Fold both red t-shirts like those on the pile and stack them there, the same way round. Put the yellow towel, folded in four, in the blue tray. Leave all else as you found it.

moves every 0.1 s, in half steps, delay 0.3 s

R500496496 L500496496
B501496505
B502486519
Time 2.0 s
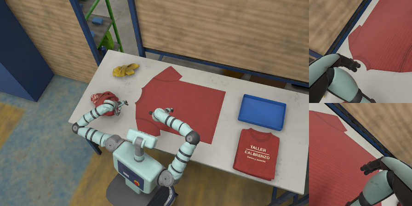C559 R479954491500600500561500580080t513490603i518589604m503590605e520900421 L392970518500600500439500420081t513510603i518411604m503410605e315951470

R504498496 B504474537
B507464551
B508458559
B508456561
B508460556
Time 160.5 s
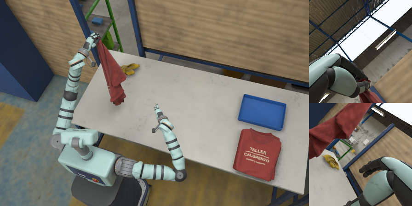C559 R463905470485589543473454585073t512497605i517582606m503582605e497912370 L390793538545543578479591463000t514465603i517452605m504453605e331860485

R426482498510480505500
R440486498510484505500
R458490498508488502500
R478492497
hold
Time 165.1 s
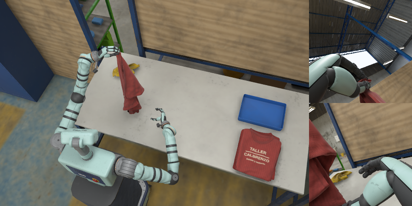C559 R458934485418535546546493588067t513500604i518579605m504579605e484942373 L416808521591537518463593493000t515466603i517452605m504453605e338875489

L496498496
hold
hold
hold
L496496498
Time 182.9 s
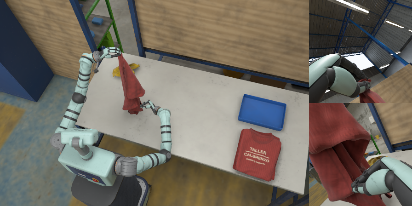C559 R435938504403526502502500600000t511536605i518538604m504540605e474945408 L417809520592537513463593495000t515466603i517452605m504454604e339875488

R535472486500510494500t502508497i500496498m500498499
R535468486500510494500t502506499i500496499m500498500
R533468486498510494500
R525472489500508494500t501505499i499497499m500499500
R516478493500506496500t501502499i499498499m500500499
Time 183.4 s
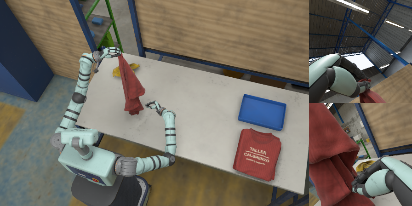C559 R445932501405531511511500599000t512536604i518542605m503542605e480941403 L417809520592537513463593495000t515466603i517452605m504454604e339875488

R506488496t501501500i499499500m501500500
Rt501501499
Rt501503499
Ri500499500
Rt501504498i500498499m500499499
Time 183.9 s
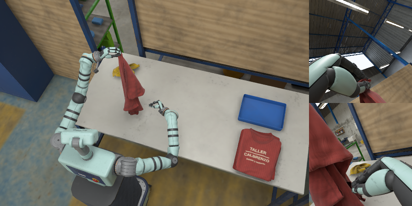C559 R451928500407534516517500599000t511535605i518542605m503542605e484937399 L417809520592537513463593495000t515466603i517452605m504454604e339875488

Rt501504499
Rt501503499
Rt501504499
hold
Ri501500500
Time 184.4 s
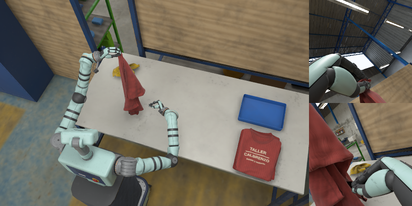C559 R451928500407534516517500599000t511535605i518541605m504542605e484937399 L417809520592537513463593495000t515466603i517452605m504454604e339875488

Ri501501500
hold
Rt501503499
Ri500502500
hold
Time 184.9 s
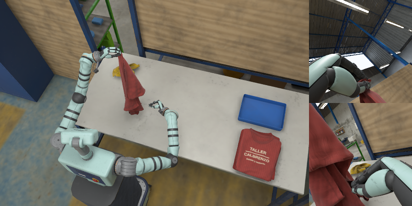C559 R451928500407534516517500599000t511534605i518541605m504541605e484937399 L417809520592537513463593495000t515466603i517452605m504454604e339875488

hold
Ri500501500
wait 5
Rt500503498
hold
hold
Rt501505499m500499500
R496498500t501504499i501501500
R494502504500496500500t500500499i501505501m500502500
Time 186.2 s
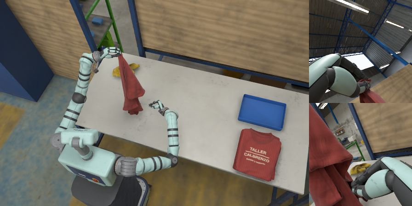C559 R451928500407534516517500599000t511534604i518540605m504541605e484937399 L417809520592537513463593495000t515466603i517452605m504454604e339875488

R490506507500492502500t500495500i502510502m500506500
R485510511500492504500t500492500i501513502m500509500
R483512513500490504500t500495500i500509500m500505500
R483512515502488502500t501493500i500511500m500507500
R483512513502490502500t501497500i499504498m500503500
R481510513500490504500t501494500i499507499m500507500
